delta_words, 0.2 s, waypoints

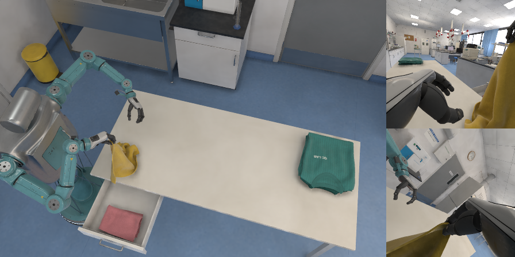R -476 1484 827, 42 89 16, 76 -44 49, 0, tips 15 40 126, 22 53 127, 9 53 126. L -414 1651 1076, -22 64 -73, -90 16 41, 45, tips 15 -17 124, 21 -77 125, 4 -77 125. Base. Camera 2678, -3 85 52, 100 3 0

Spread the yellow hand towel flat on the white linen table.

R right 1 up 11 near 1 tipaway 1 cw 2t505543479i497472486m496486492 L right 2 down 2 tipnear 1 ccw 1 tipleft 1 open 1t500500500i500500500 B500500500
